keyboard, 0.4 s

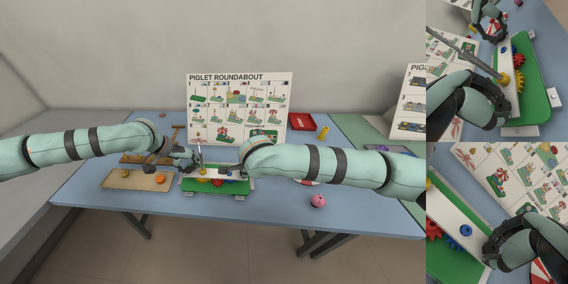R 81 414 308, -2 100 -1, 12 2 99, 20, tips 12 24 104, 20 56 105, 5 56 105. L -109 414 327, -2 100 0, -92 -2 -40, 20, tips 13 -24 104, 20 -56 105, 5 -57 105. Base. Head 11 26. Camera 470, -3 67 74, 100 5 0

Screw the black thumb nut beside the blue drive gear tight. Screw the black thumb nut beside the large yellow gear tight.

R> e3 x15 L> w1 e3 x14 thumb -1 4 2 index 1 -3 2 middle 0 -2 1
